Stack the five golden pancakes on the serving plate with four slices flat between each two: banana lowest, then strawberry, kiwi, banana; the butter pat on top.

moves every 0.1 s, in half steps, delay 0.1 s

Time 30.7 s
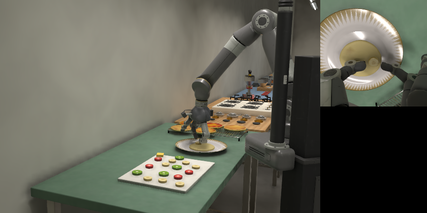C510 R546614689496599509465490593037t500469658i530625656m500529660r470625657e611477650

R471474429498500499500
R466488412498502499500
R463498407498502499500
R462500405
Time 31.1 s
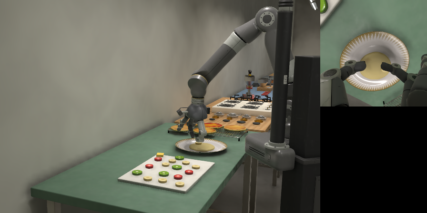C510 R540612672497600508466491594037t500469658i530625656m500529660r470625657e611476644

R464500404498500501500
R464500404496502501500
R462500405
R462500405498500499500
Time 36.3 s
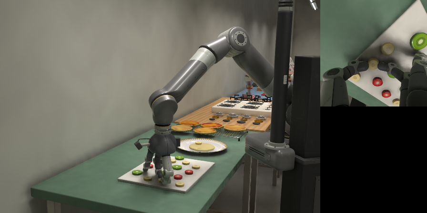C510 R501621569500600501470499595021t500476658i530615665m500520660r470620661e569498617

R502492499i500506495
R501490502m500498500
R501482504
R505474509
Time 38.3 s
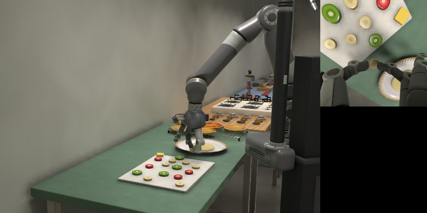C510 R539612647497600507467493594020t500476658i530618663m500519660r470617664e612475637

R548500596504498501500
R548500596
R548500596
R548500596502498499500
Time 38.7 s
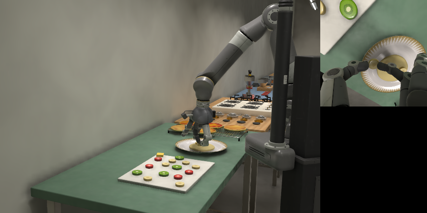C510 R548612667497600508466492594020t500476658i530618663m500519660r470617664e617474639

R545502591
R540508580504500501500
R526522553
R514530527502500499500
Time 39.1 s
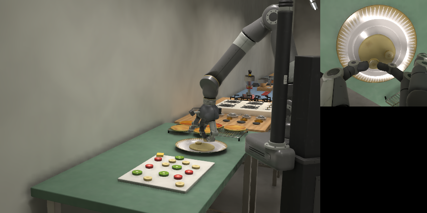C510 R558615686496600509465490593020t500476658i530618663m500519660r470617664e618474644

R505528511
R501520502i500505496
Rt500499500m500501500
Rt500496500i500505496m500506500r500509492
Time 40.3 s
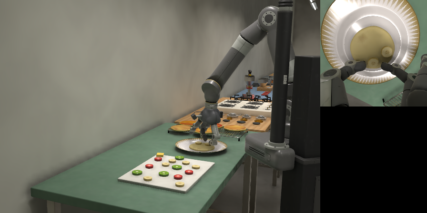C510 R558616687496599510463490592037t500469658i530624657m500529661r470623659e617475645

R467466449498486499500
R454478428498482499500
R447492417498482499500
R444500414498484499500
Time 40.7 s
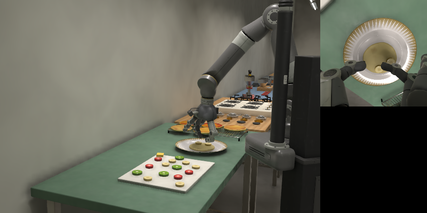C510 R547611670496600508450491586037t500469658i530624657m500529661r470623659e617474640

R444500412498484499500
R444500412498484501500
R444500412498484501500
R444500414498484499500
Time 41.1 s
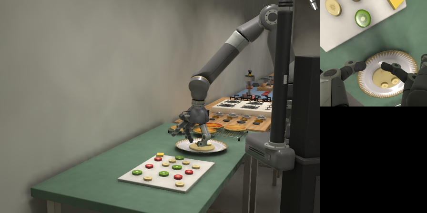C510 R536611652496600507441492581037t500469658i530624657m500529661r470623659e611475639

R446500413498482499500
R444500414496482501500
R444500412496484501500
R444500412498484499500
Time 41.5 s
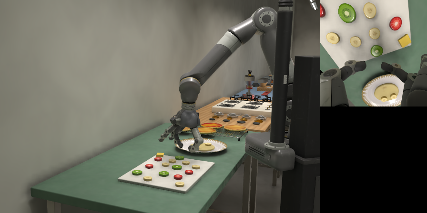C510 R524612633496600504431494572037t500469658i530624657m500529661r470623659e602478638

R446500412498484499500
R446500413498484501500
R444500414498484501500
R444500412498482501500
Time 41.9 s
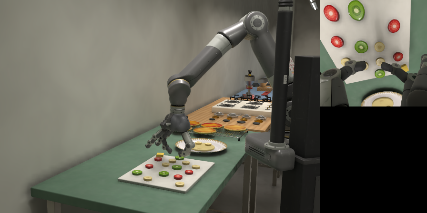C510 R512612613497600503423496563037t500469658i530624657m500529661r470623659e590483635

R444500412498482499500e442534487
R446500413498484499500e442538485
R444502414498484501500
R446502413498484501500
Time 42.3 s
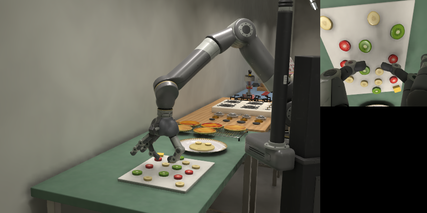C510 R500612593498600502415497552037t500469658i530624657m500529661r470623659e577492631

R450504419500484500500
R455510432500486500500
R463514444498490501500
R474514462498492501500
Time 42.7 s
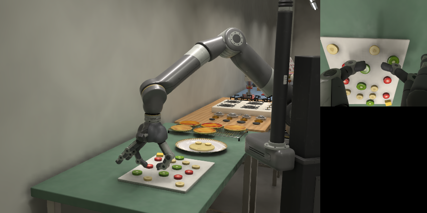C510 R489614576499600501409499542037t500469658i530624657m500529661r470623659e566501623

R485512475
R492506488
R499500496
hold
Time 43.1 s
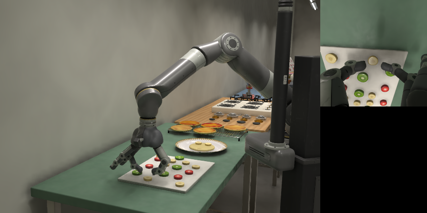C510 R488616573499600501409498541037t500469658i530624657m500529661r470623659e564504621

hold
R500514500500498500500
R501528502
R502526501
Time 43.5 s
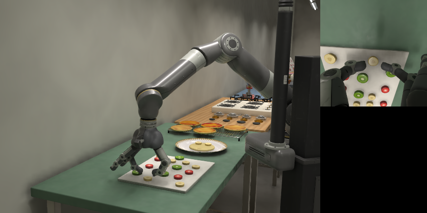C510 R488620573499600501409499541037t500469658i530624657m500529661r470623659e563505621

R502516499
R500508500
hold
hold
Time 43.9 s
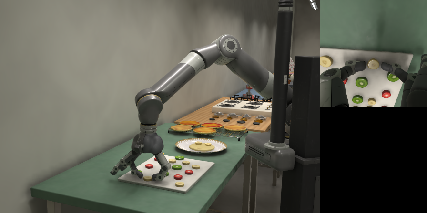C510 R488621573499600501409498541037t500469658i530624657m500529661r470623659e562506621

Rt500507500m500495500r500502498
Rt500508500m500488500
hold
Rt500503500m500494500
Rm500496499
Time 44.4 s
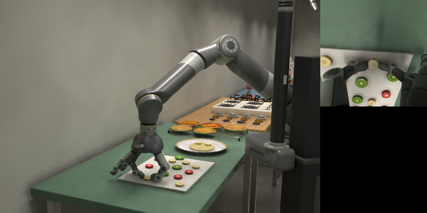C510 R488621573499600501409498541023t500475659i530624657m500521661r470622660e562506621

Rt500503499m500499499
Rt500504499
Rt500505499
Rt500501499i500498502m500496498r500502498
Ri500496503r500501499
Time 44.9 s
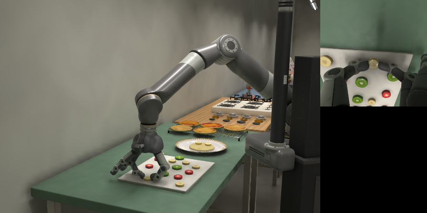C510 R488621573499600501409498541022t500477658i530624657m500522661r470621660e562506621

Ri500495504r500500499
Ri500496503r500501499
Ri500498502r500501499
Ri500498502
hold
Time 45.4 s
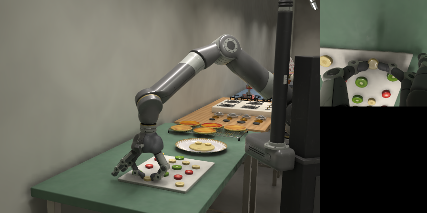C510 R488621573499600501409498541022t500476658i530618662m500520660r470618663e562506621

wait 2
R502498499
R502496499i500501500
R500494500r500504497
R500492500m500498499
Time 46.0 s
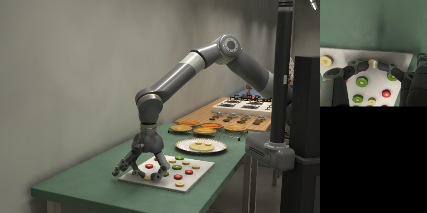C510 R488620573499600501409498541021t500476658i530619662m500520660r470619662e562506621

R500490500i500501499
R501482502500502500500i500502498
R504474507501506502500
R516470529501512502500i500500499
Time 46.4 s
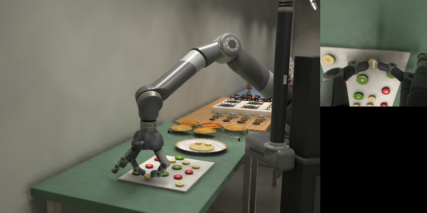C510 R489616575498600501410498544021t500476658i530621660m500520660r470621660e564503621

R528470554501516502500i500499501
R538478574501518502500
R546492587500518500500
R549498590500518500500
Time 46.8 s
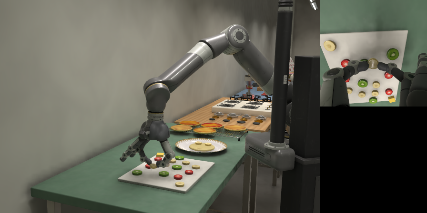C510 R496612589497600502416496554021t500476658i530620661m500520660r470621660e574494629

R547500591502518499500
R546500589502518501500
R546500589502518501500
R549500590502518499500
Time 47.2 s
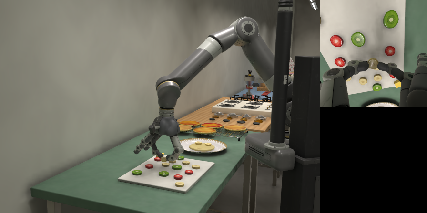C510 R506612610495600503425495566021t500476658i530619662m500520660r470621660e585486635

R549500590502518499500
R547500591502518499500
R547498591502518501500
R546500589502518501500
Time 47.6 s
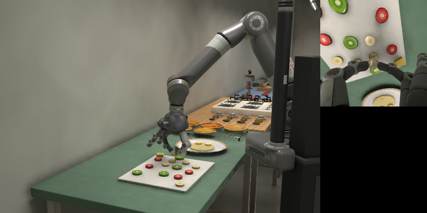C510 R518612633495600505436493576021t500476658i530619662m500520660r470621660e596481639

R546500589502518499500
R546500589502518499500
R547500591502518499500
R547500591502518501500
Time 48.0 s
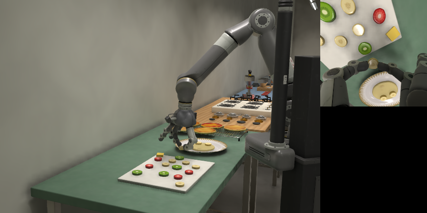C510 R527612651496600506446492584021t500476658i530619662m500520660r470621660e604478642

R546500589502516501500
R549500590502518499500
R546500589502518499500
R542504582504516499500
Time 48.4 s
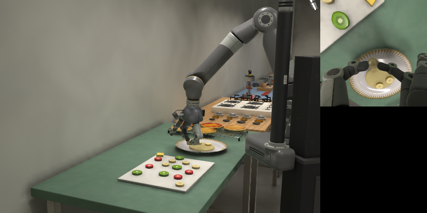C510 R537612671496600508458491590021t500476658i530619662m500520660r470621660e609477644

R536510569504514499500
R523522543502508499500
R510530522502504499500
R502526508
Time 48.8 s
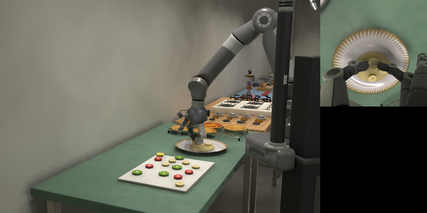C510 R542617682497600509464490593021t500476658i530619662m500520660r470621660e608478648

R500518500t500501499
R501508498501500502500t500499500i500501499m500501500r500501499
R500500500t500496500i500504497m500506500r500502498
Rt500494500i500505496m500508500r500503497
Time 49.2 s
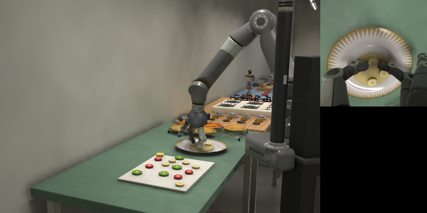C510 R542619682496599510465489593024t500474658i530621661m500521660r470622659e607478649

Rt500494500i500504496m500508500
hold
Ri500502498m500502500r500501499
R502498499
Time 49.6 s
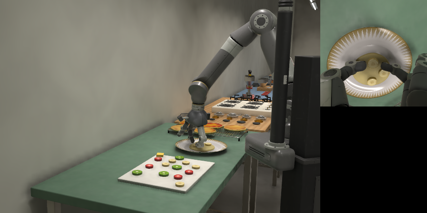C510 R542619682496599510465489593037t500469658i530621660m500529660r470624657e607478649

R501488498500496500500
R498476492499490498500
R494468471498482499500
R487468448498474501500
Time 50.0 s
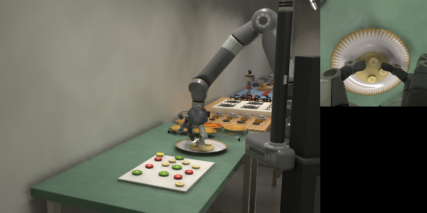C510 R541614677495600508455490589037t500469658i530623659m500529660r470625657e610477646

R484478423500468500500
R479490404498466499500
R475498397497466497500
R477500396498466499500
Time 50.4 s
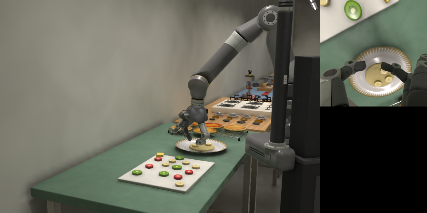C510 R537611659495600507436491576037t500468658i530623658m500529660r470625657e612475640

R477502396498468499500
R477500396498468499500
R477500396498468499500
R477500396498468499500
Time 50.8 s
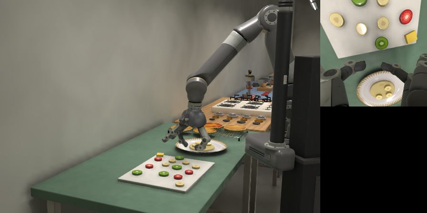C510 R532612635494600505419493558037t500468658i530623658m500529660r470625657e609475637

R477500396498466499500
R475500397498466499500
R477500396498468499500e462514498
R477500396498468499500
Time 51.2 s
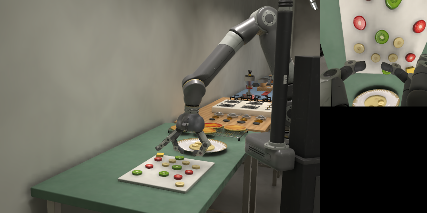C510 R527612612495600502406495535037t500468658i530623658m500529660r470625657e601478635

R477500396498468499500
R477500396498468499500
R477500396499466498500
R475500399499466498500
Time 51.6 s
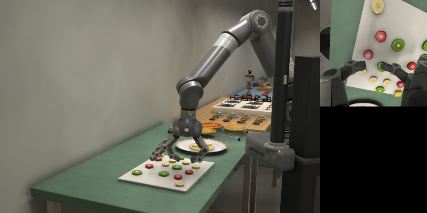C510 R523612589497600501401497510037t500468658i530623658m500529660r470625657e590483632

R477502398498468499500
R478506402498470499500
R480510416500472500500
R485514432500478500500
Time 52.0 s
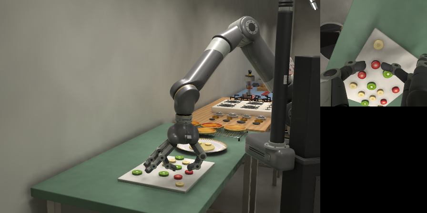C510 R518613567498600500401498486037t500468658i530623658m500529660r470625657e579490625

R491514453500484500500
R494512471498490501500
R496506487498494501500
R499500496
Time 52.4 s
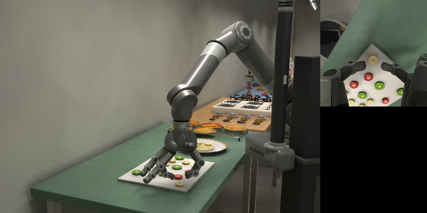C510 R516616560499600500403499477037t500468658i530623658m500529660r470625657e574494621

R500498500
hold
R501502502
R502514501
R504526501
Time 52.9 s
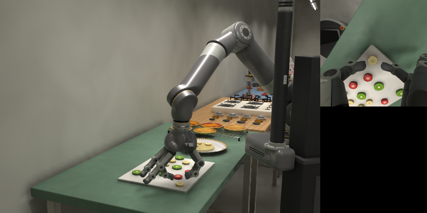C510 R517618560498600500403498477037t500468658i530623658m500529660r470625657e574494621

R502526499
R500518500
hold
R502502499
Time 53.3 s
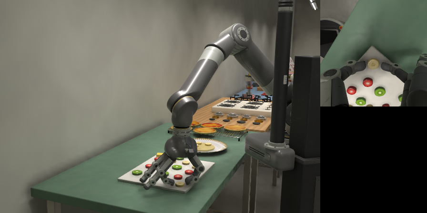C510 R517621560498600500403498477037t500468658i530623658m500529660r470625657e572496621

Rt500506500i500502498m500496500
R500500500t500508500m500492500
Rt500502499i500500499m500498499r500498502
Rt500501500i500502498m500497500r500501500
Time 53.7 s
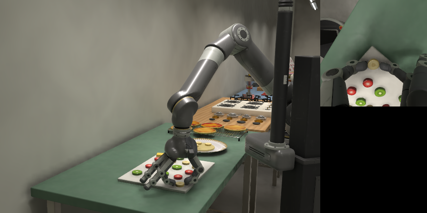C510 R517621560498600500403498477027t500474658i530622660m500524660r470624657e572496621

Rt500502500m500495500
Rm500495500
Rt500504500m500495500
Rt500504500
Rt500504500
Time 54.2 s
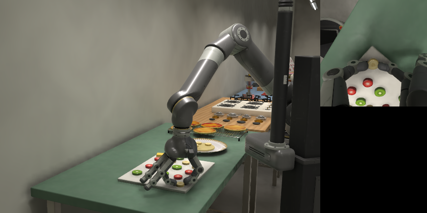C510 R517621560498600500403498477021t500476659i530621660m500521661r470624658e572496621

Rt500505499
Rt500501499i500502498m500497499r500499500
Ri500501499r500498501
Rr500498501
Ri500501499r500501499
Ri500501499
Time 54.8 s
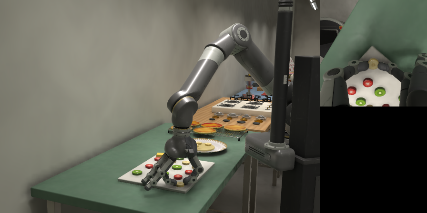C510 R517621560498600500403498477021t500476658i530620662m500521661r470617664e572496621

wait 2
R500498500
R500496500
R502494499
R502492499
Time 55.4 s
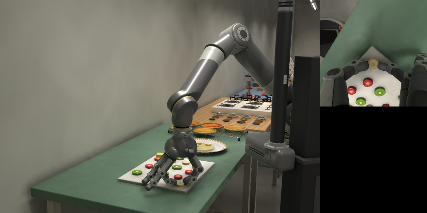C510 R517620560498600500403498477021t500476658i530618663m500520661r470617663e572495621

R500490500500502500500
R501484502500504500500
R502476508500508500500
R510470526500518500500i500504497
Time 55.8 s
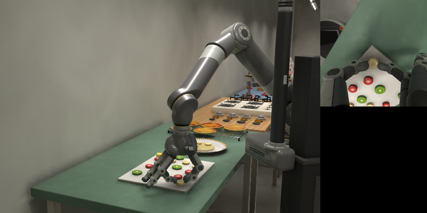C510 R517618560498600500402498479021t500476658i530618663m500520661r470617663e574493621

R516470549501526502500
R525478574499530502500
R532490591499534502500
R532498599501534502500
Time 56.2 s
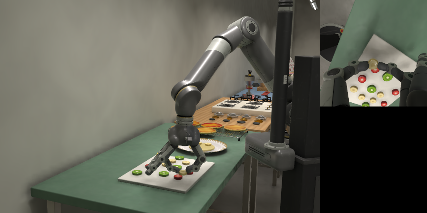C510 R521612573497600499400497500021t500476658i530621660m500520661r470617663e586485627

R532500597502532499500
R532500599502534499500
R532500599501534502500r500505496
R534500598501532502500
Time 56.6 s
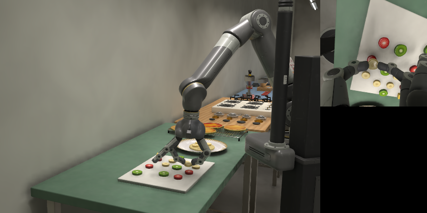C510 R528612595495600501404495526021t500476658i530622660m500520661r470617663e599479632

R532500599502532499500
R532500599502532499500
R532500597502534501500
R532500597502534501500
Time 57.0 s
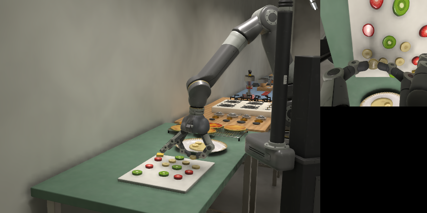C510 R535612617495600503413494549021t500476658i530622660m500520661r470622660e609475633

R532500597502532501500
R532500599502532501500
R534500598502532501500
R532498599502532501500
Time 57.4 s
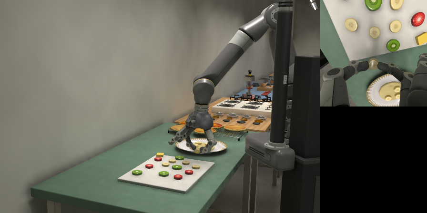C510 R542612640494600505429492570021t500476658i530622660m500520661r470622660e616473634

R532500597502534499500
R532500597504534499500
R532500597504532501500
R530502589502530501500
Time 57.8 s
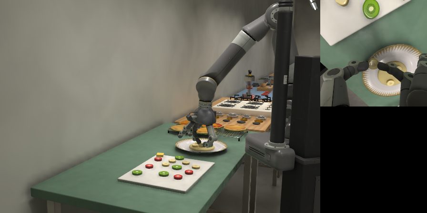C510 R549612662495600507449491586021t500476658i530622660m500520661r470622660e619473637

R526508578502526499500
R517522551504516499500
R507532525504508499500
R502528506
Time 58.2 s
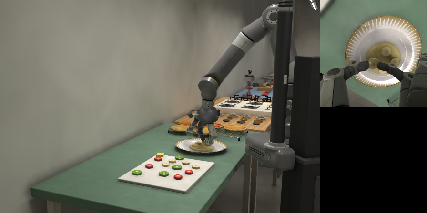C510 R553617677497600509465490593021t500476658i530622660m500520661r470622659e616475643

R500518500
Rt500499499m500501499
Rt500495499i500502498m500506499r500502498
Rt500493499i500503497m500509499
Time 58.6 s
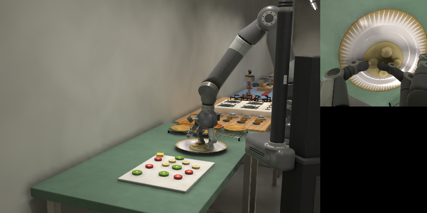C510 R553619677497599510465490593024t500475658i530622659m500521660r470622659e614475644

Rt500494500m500508500r500503497
hold
Rr500504496
R501498502t500498500m500502500
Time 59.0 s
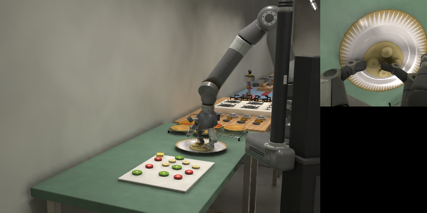C510 R553619677497599510465489593037t500469658i530625657m500529660r470622660e614475644

R501488502501504502500t500492504m500510507r500504496
R502474506502510501500t500490508m500511509
R503464526505518503500r500503497
R504460551507526502500
